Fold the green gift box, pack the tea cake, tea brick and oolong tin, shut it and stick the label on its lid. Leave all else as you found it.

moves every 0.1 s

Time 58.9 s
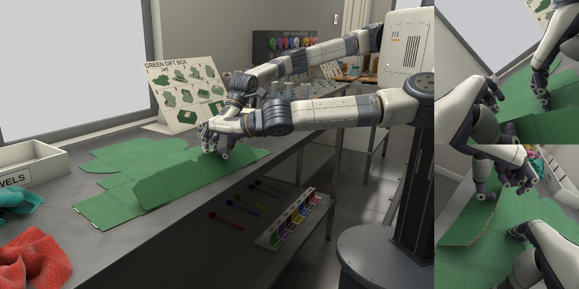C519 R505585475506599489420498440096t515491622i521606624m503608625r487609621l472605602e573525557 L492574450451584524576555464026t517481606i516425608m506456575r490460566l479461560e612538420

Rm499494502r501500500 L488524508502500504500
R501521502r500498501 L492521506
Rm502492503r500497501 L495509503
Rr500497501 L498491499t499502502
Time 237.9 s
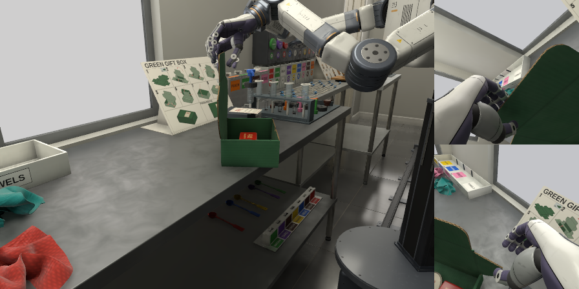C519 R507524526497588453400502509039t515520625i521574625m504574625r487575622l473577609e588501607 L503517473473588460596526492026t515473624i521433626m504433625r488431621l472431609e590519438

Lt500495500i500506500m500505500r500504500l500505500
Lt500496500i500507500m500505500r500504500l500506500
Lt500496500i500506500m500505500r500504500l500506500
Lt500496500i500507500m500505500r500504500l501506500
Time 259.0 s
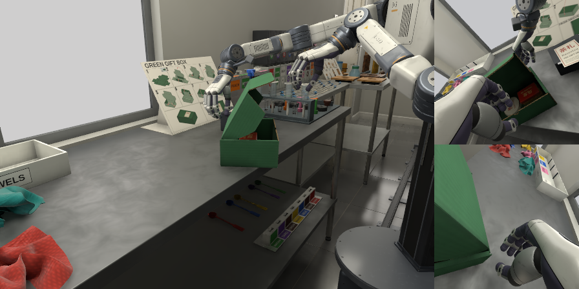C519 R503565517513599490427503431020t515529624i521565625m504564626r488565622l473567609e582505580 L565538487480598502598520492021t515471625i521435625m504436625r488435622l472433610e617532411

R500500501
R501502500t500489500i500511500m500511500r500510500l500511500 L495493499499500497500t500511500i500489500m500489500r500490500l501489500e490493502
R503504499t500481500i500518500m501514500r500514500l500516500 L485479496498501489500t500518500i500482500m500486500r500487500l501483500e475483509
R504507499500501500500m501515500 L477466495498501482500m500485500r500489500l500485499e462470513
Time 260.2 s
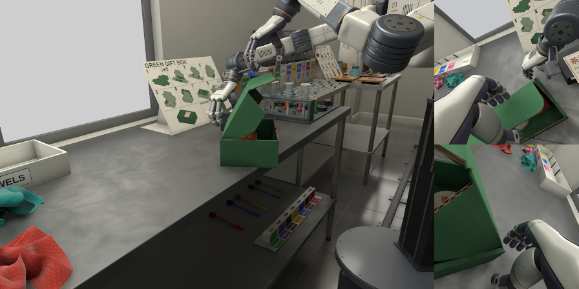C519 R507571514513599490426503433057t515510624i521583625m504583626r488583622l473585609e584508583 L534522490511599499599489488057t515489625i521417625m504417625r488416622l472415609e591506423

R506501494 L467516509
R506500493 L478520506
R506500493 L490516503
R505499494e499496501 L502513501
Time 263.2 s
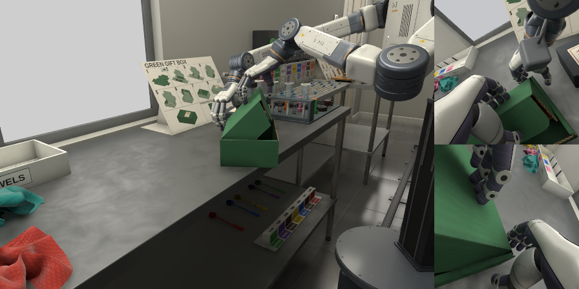C519 R510572511513599490425503433057t515510624i521583625m504583626r488583622l473585609e583507584 L529549492499600501599501488059t515492625i521419625m504418625r488422622l472421609e599522422

hold
L499504500500500501500
L500506499500500503500t500495500
L502510499500500506500
L504513498501499509500
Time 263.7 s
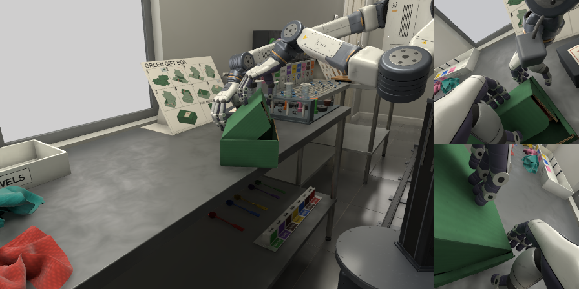C519 R510572511513599490425503433057t515510624i521583625m504583626r488583622l473585609e583507584 L530550492495600501599506488058t515492625i521419625m504418625r488422622l472421609e601523420

L505514498501500510500
Ri499499500 L505514498502500511500t500496500
Ri499499501 L507516498502500514500
L509518498502499517500
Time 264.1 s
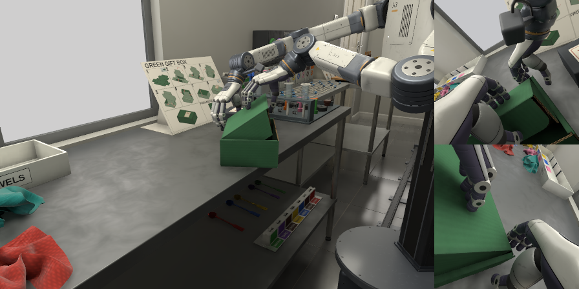C519 R510572511513599490425503433057t515510624i521583626m504583626r488583622l473585609e583507584 L532555492478598503597522489059t515492625i521419625m504418625r488422622l472421609e608529416

L512518498502500519500
L514516498502500518500e529516488
Ri501500499 L512509497501500509500
L509502497500500498500t500495500r500500499
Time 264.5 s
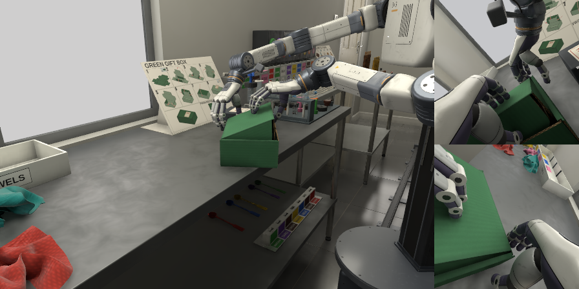C519 R510572511513599490426503433057t515510624i521582626m504583626r488583622l473585609e583507584 L537560491458591505590542489060t515492625i521418625m504417626r488421622l472421609e618534412

L506498497499500491500t500493500i500503500
Ri500501500 L506498497499500489500t500492500i500504500m500503499
L505499498499500492500t500495500
L503500499i500504500m500504500l500502500
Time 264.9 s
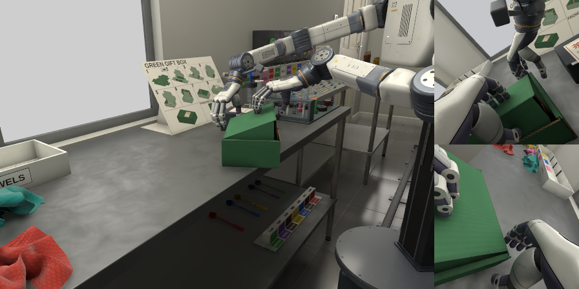C519 R510572511513599490426503433058t515510624i521583625m504583626r488583622l473585609e583507584 L539559490469595504594531489055t515487625i521418625m504416625r488421621l472421609e616532411

Lt500499500i500503500
Lt500500499m500503500
Lt500501500i500502500
L501502499i500501500m500501500
L504503499t500499500i500501500m500500501
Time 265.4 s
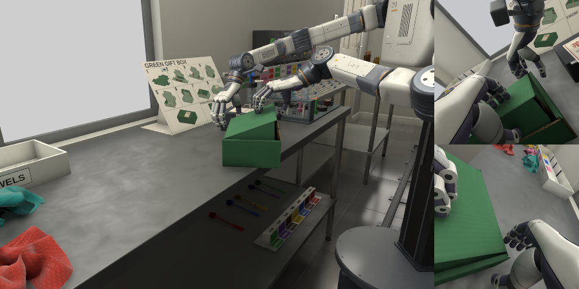C519 R510572511513599490426503433058t515510624i521583625m504583626r488583622l473585609e583507584 L540559490469595504594531489056t515488625i521418625m504416626r488421621l472422609e616532411

L507504498t500501500i500498500m500498500r500498500l500498500
L508504497t500504500i500496500m500497500r500496500l500495500
L508504497500501499500t500510500i500492500m500492499r500488500l500489500
L507505497t500514500i500487500m500486499r500485500l500484497
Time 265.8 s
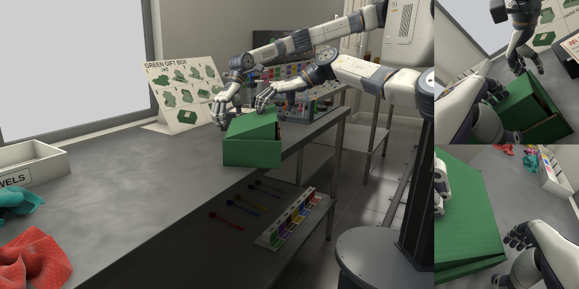C519 R510572511513599490426503433058t515510624i521583625m504583626r488583622l473585609e583507584 L543560489470595504594531488071t515494625i521409625m504408625r487412621l472413609e618532410

L507505497500501500500i499487499m500487499r500486499
L507504498i499491499m500491499r500492500
L507506499500501500500t500502500m500499500r500498500
L505511499m500503500r500500501
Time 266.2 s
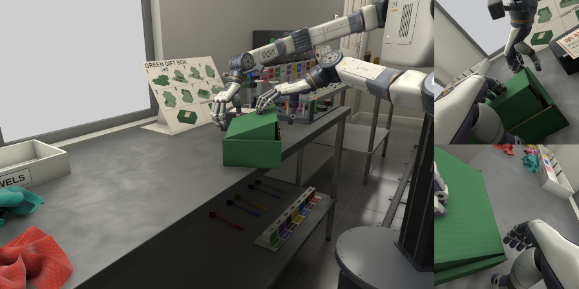C519 R510572511513599490426503433058t515510624i521583625m504583626r488583622l473585609e583507584 L546562489469595505594531487092t515503624i521396624m504396625r487401621l472404606e620532408

L505517499i500502501m500506501r500502501
L504520499i500504501m500507501
L504518499i500505501m500507501l501500501
L502514500i500505501m500507501e502502500
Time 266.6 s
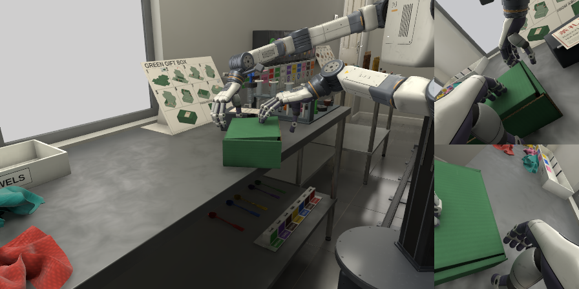C519 R510572511513599490426503433058t515510624i521583625m504583626r488583622l473585609e583507584 L547568488469595505594531487089t515503625i521400625m504399625r487403622l473404606e623534408

L501511500i501504501m500507501
L500509500l499498499
L500508500i500503500m500506500l499498499
Li500502500
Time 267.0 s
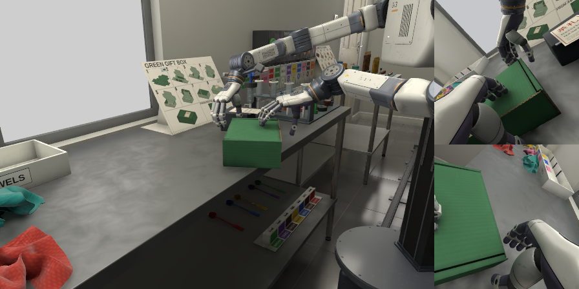C519 R511572511513599490426503433058t515510624i521583625m504583626r488583622l473585609e583507584 L547570488468595505594532487087t515503625i521403625m504400625r487403622l472402606e624535408

Li500502500m500506501
hold
Lm501507501
Li500502500
hold
R499499500t500506500i500495500m500495500r500495500l500496500 L501503500t500496500i500506500m500509501r500504500l500495498
R496492505l500495500 L508489500501502500500t500489500i500513500m500514500r500511500l500501501
R492481510i500495500m500495500r500495500l500496500 L517473500502504503500t500489500i500513500m500513500r500511500
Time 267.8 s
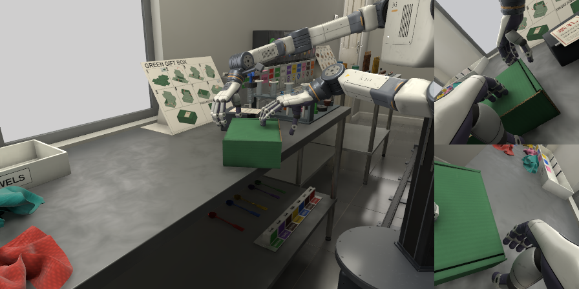C519 R510571512513599490426503433050t515514624i521579625m504579626r488580622l473582609e583507584 L548569488468595505594533486075t515498625i521410625m504407625r487408622l472400605e624535407

R494469509t500504500i500495500m500494500r500495500l500496500 L523469502504507509500t500490500i500513500m500512500r500511500l501506503
R498459503t500504500i500495500m500494500r500495500l500496500 L527478505506510513500t500490500i500513500m500512500r500512500l501509503
R501455499i500495500m500494500r500495500l500496500 L527488506507512515500t500490500i500512500m500512500r500512500l500510503
R501455498500498501500t500504500i500495500m500494500r500494500l500496500e496475509 L525492507507513515500t500491500i500505500m500511500r500511500l500511502e530495482
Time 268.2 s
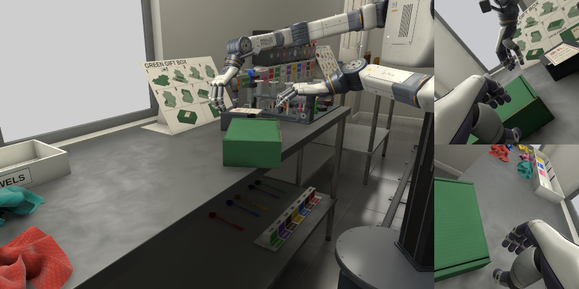C519 R508556514513599490425503433039t516519624i521573625m504572626r488574622l473577609e582500588 L558559490455588516585548478045t515485625i521427625m504423625r488423622l473411609e633532400

R504458494499494504500i500495500m500494500r500495500l500496500 L522496511507513516500t500491500i500503500m500505500r500506500l500513500e528500489
R508462490498490508500t499504500i500495500m500494500r500494500l500496500 L517499517507512515500t500498500m500504500l500511500e524507497
R512469486498487510500t499504500i500495500m500494500r500494500l500495500 L508504528507511514500t500496500l500509500e515519511
R514476484497485511500t500504500i500495500m500494500r500494500l500495500 L498507538506511514500t501495499i500503500m500502500e506529524
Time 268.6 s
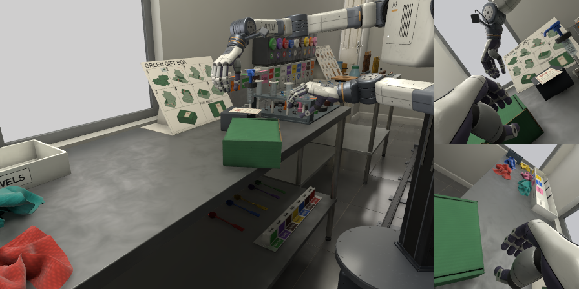C519 R511540510504599489434495425028t515523624i521567626m504565626r488566622l473572609e582493592 L564558498441574533568567470034t515479625i521430625m504430625r488429622l472425609e643535398

R514482484497484512500t500504500i500495500m500494500r500494500l500495500 L490511545506510513500t500498500i500501500m500500501e499535535
R513485485497484512500t500504500i500494500m500494500r500494500l500495500 L484512548505509511500m500499500
R509490490498489508500t500504500i500494500m500494499r500494500l500495500 L481513550505508510500t500501500i500499500
R504496495t500505500i500494500m500494499r500494500l500495500 L480513550504508510500e498534552
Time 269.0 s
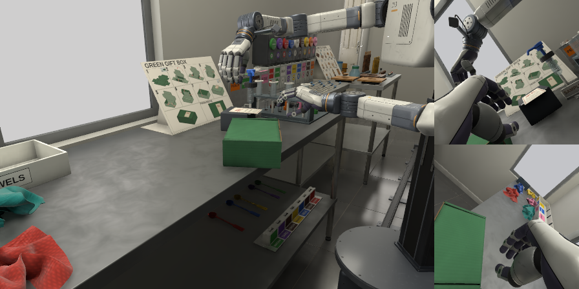C519 R516534504492599485453483414015t515528624i521560626m504557626r488558622l473565609e582493595 L558562517435561546551579467031t515476625i521431625m504430625r488429622l473428610e641549414

Rt500505500i500494500m500494500r500494500l500495500 L477517546503506508500e496529553
Rt500505500i500494500m500495500r500494500l500495500 L474520540502504506500e491521549
Rt500505500i500494500l500495500 L481515525502502503500e492511532
Rt500505500l500495500
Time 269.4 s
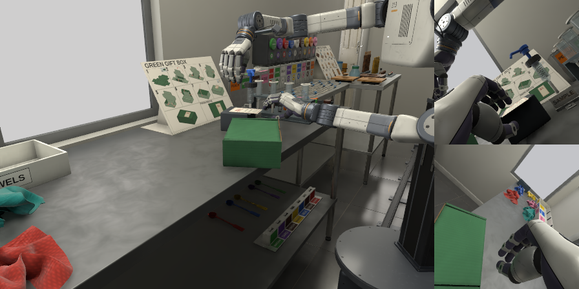C519 R516534504492598485453483413003t515534624i521553626m504551625r488551622l473559609e582493595 L549569534434554553542584467031t515476624i521430625m504430625r488429622l473428610e639558433

Rt500505500l500495500 L499500500
Rt500505500l500496500
Rt500505500
L497499502
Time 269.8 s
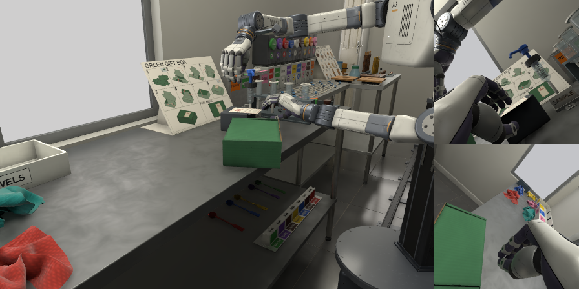C519 R516534504492598485453483413000t515539625i521551626m504550625r488551622l473553609e582493595 L549569534434553553542585467031t515476624i521430625m504430625r488429622l473428610e638558434

Rt501508497i499495498m500498499 L492499505500501500500
Rt502516494i499491496m500496498 L488500508500502500500
Rt502522490i499487494m501495497 L486500509500502500500
Rt502515494i499491496m501497498 L486500510
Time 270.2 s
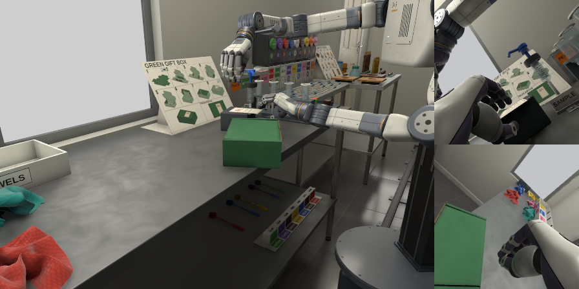C519 R516534504492598485453483413000t515544623i522551625m504549624r488551622l473553609e582493595 L545569537435553554541585467031t515476624i521430625m504430625r488429622l473428610e634557436

Rt501504498i499496498m500499500 L487500510500501500500
Rt500499500i499498500m500500501 L487500511
L487500510
L490500509
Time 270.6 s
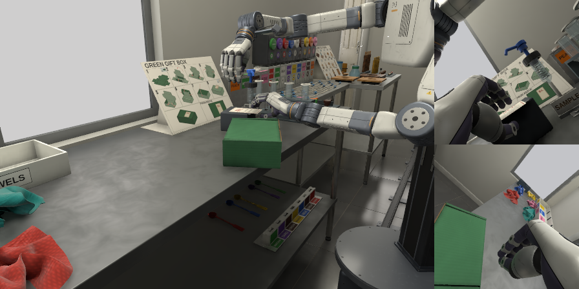C519 R516534504492598485453483413000t515542624i522552626m504549625r488551622l473553609e582493595 L539569541435553555541585466031t515476624i521430625m504430625r488429622l473428610e629556440

Rt500502499 L495500505
L498500501
hold
hold
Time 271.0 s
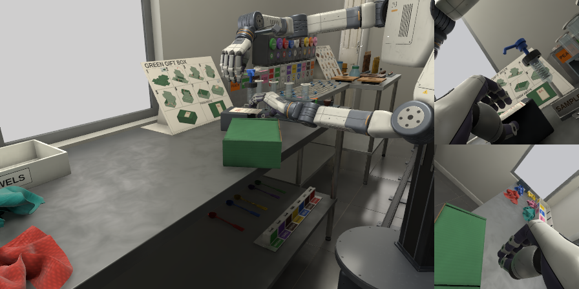C519 R516534504492598485453483413000t515541623i522551626m504549625r488551622l473553609e582493595 L538569542435553555541585466031t515476624i521430625m504430625r488429622l473428610e627556442

Lt500495500i500504500m500505500r500506500l500504500
Li500505500l500505500
Lt500495500i500505500m500505500r500506500l500505500
Lt500496500i500505500m500505500r500506500l500506500
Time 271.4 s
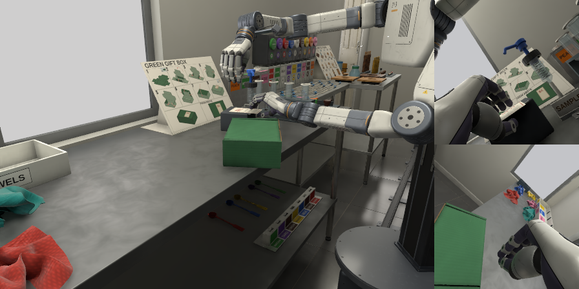C519 R516534504492598485453483413000t515541623i522551626m504549625r488551622l473553609e582493595 L538569542435553555541585466021t515471624i521436625m504435625r488436622l472433610e627556442

Lt500496500i500505500m500505500r500506500l500506500
Rt501503500i499497499 Lt500496500i500505500m500505500r500506499l500506500
Lt500496500i500505500m500505500r500506499l500506500
Lt500496500i500505500m500505500r500506500l500506500
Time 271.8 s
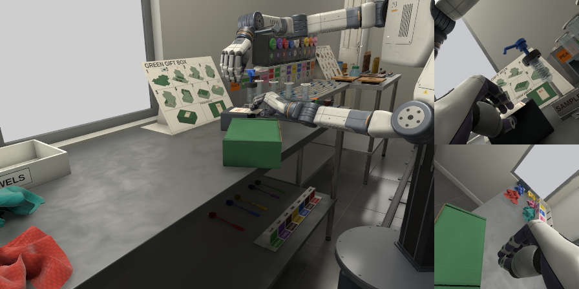C519 R516534504492598485453483413000t515541624i521551626m504549625r488551622l473553609e582493595 L538569542435553555541585466009t515466624i521442626m504442625r487444621l472441610e627556442

Lt500496500i500505500m500505500l500506499
Lt500496500i500505500m500505500r500504500l500505499
Lt500495500i500505500m500505500
Lt500495500i500501500m500501500
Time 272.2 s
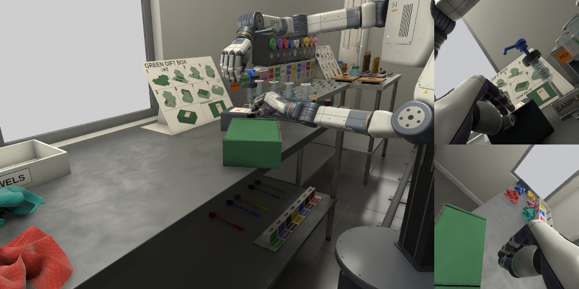C519 R516534504492598485453483413000t515541624i521551626m504549625r488551622l473553609e582493595 L538569542435553555541585466003t515464625i521446626m504446626r487448622l472447609e627556442

Rt500502499i500498499 Lt500498499i500503499m500502499r500504500l501502500
Lt500492497i499506498m500504498r500505500l501504500
Ri500497499 Lt501486495i499510496m500506497r501502499
Rt500503499 Lt502481493i499511496m501506497r501504498
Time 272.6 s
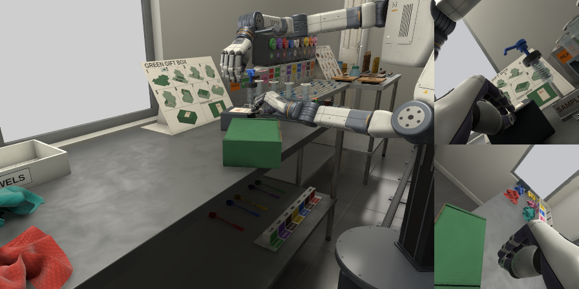C519 R516534504492598485453483413000t515541624i521551626m504549625r488551622l473553609e582493595 L538568542435553555541585467000t515461624i521447626m503447625r487450622l473451609e627556442

Lt502483494
Li499511495r500503498
Lt501485494r501503498
L501498500
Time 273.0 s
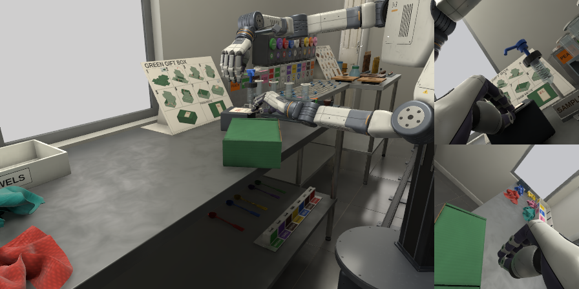C519 R516534504492598485453483413000t515541624i521551626m504549625r488551622l473553609e582493595 L538568542435553555540585466000t515459624i520447625m504447625r488450621l473451609e627556442

L502492499
L503487498
L504482497
L507471493t501488495i500511496r500501500e487488479
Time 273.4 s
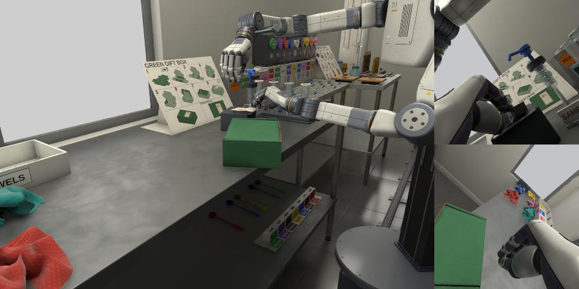C519 R516534504492598485453483413000t515541624i521551626m504549625r488551622l473553609e582493595 L539562541435553555541585467000t515458623i520448625m505448625r488452620l473451609e630557442

L510460490e475476465
L510462478499498500500e480474459
L509469466500495500500e494478460
L507481457500492500500
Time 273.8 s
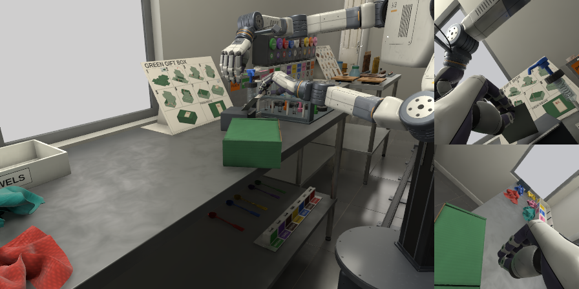C519 R516534504492598485453483413000t515541624i521551626m504549625r488551622l473553609e582493595 L543548531432553551542585468000t515459623i522449625m505448625r488452621l473451609e623548426

L505489451500490500500
L503495448500489500500e523493469
L501496448500489500500e523491470
L500497449500489500500e523490472
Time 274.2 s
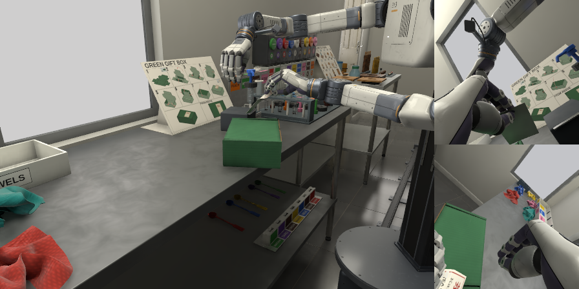C519 R516534504492598485453483413000t515541624i521551626m504549625r488551622l473553609e582493595 L544545510426553540547585474000t515459623i522449625m505448625r488452621l473451609e631544413

L500497449500489500500e523488473
L494500450500491500500e519487476
L484503452500493500500e513487480
L474508455500496500500e507489486
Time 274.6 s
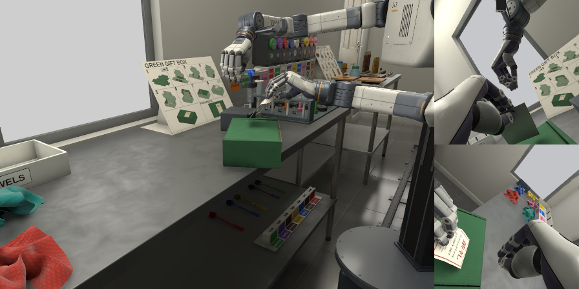C519 R516534504492598485453483413000t515541624i521551626m504549625r488551622l473553609e582493595 L540546489422553532550585480000t515459623i522449625m505448625r488452621l473451609e639539403

L468510460e503493492
L476508473e501497497
L490504489e500499500
Lt502487495
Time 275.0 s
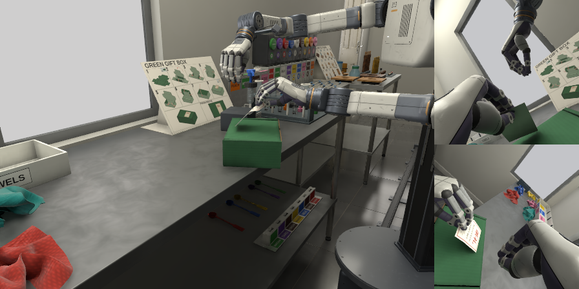C519 R516534504492598485453483413000t515541624i521551626m504549625r488551622l473553609e582493595 L532548480421553531550585480000t515459623i522449625m505448625r488452621l473451609e640537401

hold
L500500500
R500504497 L500501499
R501513489 L502505498
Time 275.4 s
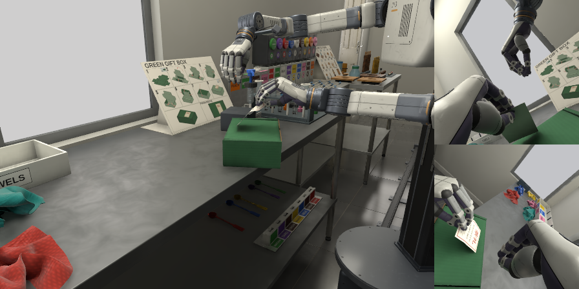C519 R516535503492598485453483413000t515541624i521551626m504549625r488551622l473553609e582493595 L532549480421553531550585480000t516459623i522449625m505448625r488452621l473451609e640537401

R502522481 L504509498500501500500
R502526478 L504510497
R502526477 L503509496500502500500
R502527478 L504509497
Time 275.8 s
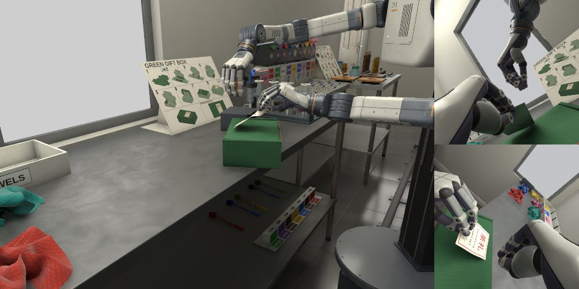C519 R517545494492599485453483413000t515541624i521551626m504549625r488551622l473553609e582498588 L534553478422553533549585479000t516459623i522449625m505448625r488452621l473451609e643538401

R501526479 L505509498
R500528480 L506509498
R499527481 L506510498
R498529482e501511477 L506513499
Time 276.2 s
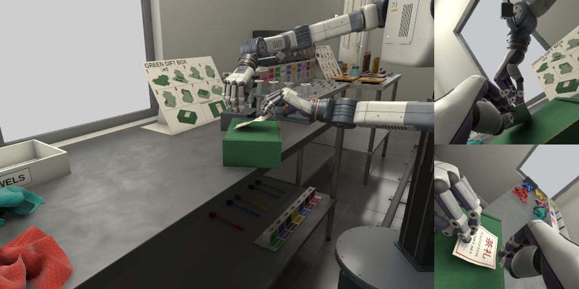C519 R517556486492599485453483413000t515541624i521551626m504549625r488551622l473553609e582504579 L536556478422553533549585479000t516459623i522449625m505448625r488452621l473451609e646540402

R497526484 L507516499
R498522491 L506516499
R500517497 L504513499
R500516501
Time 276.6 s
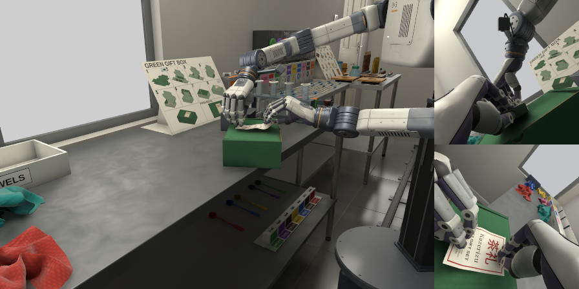C519 R516565483492598485453483413000t515542624i522551626m504549625r488551622l473553609e583508573 L538562477422553533549585479000t516459623i522449625m505448625r488452621l473451609e648542403

R500513501 L501502500
R500513501t501512496i499492497m500498498 L500501500
Rt503523489i498485493m500494496 Lt503488496m500506497
Rt505531483i497480490m500492495
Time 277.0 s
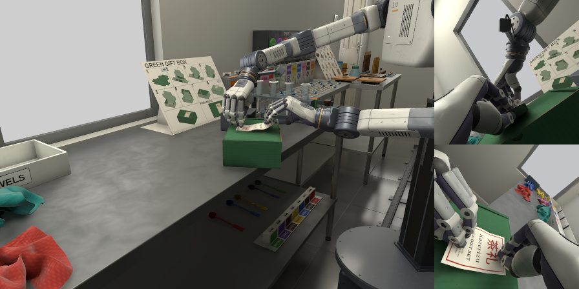C519 R516565483491598484453482414000t514546622i522551626m504549624r488551622l473553609e583509572 L539562478422553533549585479000t516459624i522448625m504449625r488452621l473451609e648542403

Rt505529484
R500511501t505526486i497480491r500498500l500498500 Lt502487495m500503499
Rt506525486i497482492r500500499l499500500
Ri497482491
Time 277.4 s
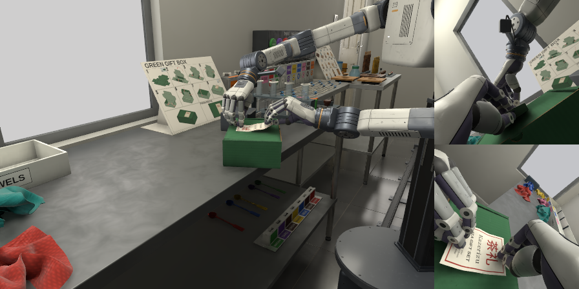C519 R516565483491598484453481414000t513548622i521549625m502548624r488550621l472552609e584509572 L539562478422553533549585479000t516459624i522448625m504449625r488452621l473451609e648542403

Rt505520490i498486493m502495498r500501500l500501500 L497501499
Rt506524487i498483492m502494497
Rt506526485i498481490m502492496r500499500l500499500
Rt506524486i499479490r500496500l500496500
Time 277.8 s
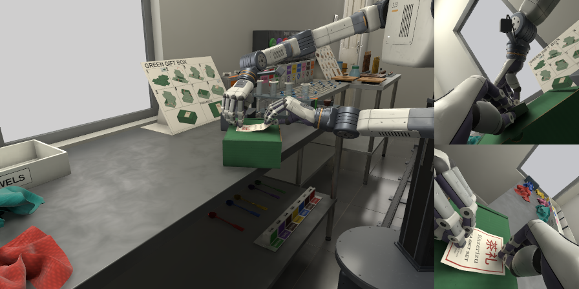C519 R516565483491598483453481414000t513548621i521550625m503548624r488550622l472552610e584509572 L538562477422553533549585479000t516459624i522448625m504449625r488452621l473451609e648542403

Rt504515491i500487494m501496497r500501500l500500499
Rt503507496i500493497m501499499r500502500l500501500 Lt501489496i498509496
Rt501498500i499499500m501501501r500502500l500502500 Lt500495499i499504499m500501500
Rt500493502i498504502m501501502 Lt500501500i500499500m500499500r500499500l500499500
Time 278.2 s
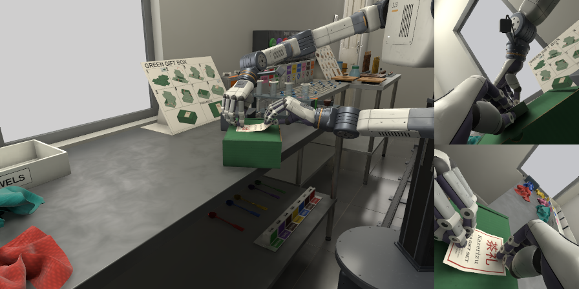C519 R516565483491598484453481414000t514548620i523548625m503549624r488551622l472553609e584509572 L539562477422553533549585479000t516460624i521448626m504449625r488452621l473451609e648542403

Rm500501501 Lt500503500i501497500m500497500r500497500l500497500
Rt500494501 Lt500505500i501496500m500495500r500495500l500495500
Ri500501500 Lt499515500i500486499m500489499r500486500l499482501
Rt500495501 L499501500t499517500i500487500m500488500l499486501
